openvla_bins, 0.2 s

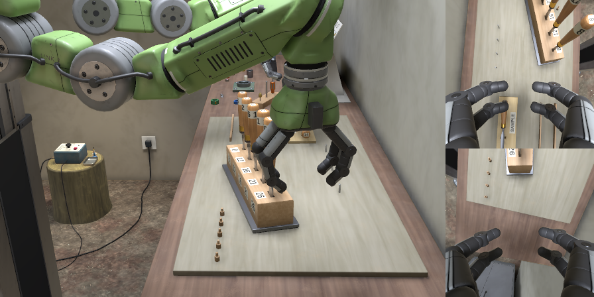R 119 46 778, 4 90 43, 98 -12 16, 60, tips 18 -38 139, 18 38 139, -18 38 139, -18 -38 139. L 164 -167 1286, 2 100 4, -100 1 4, 35, tips 18 25 131, 18 -25 131, -18 -25 131, -18 26 131. Base. Camera 535, -3 -93 -38

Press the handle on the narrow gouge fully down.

121 116 162 128 128 128 121 128 128 128 128 128 128 128 128 128 128 128 128 128 128 128 128 128 128 70 128 128 128 128 128 128 128 128 128 128 128 128 128 128 128
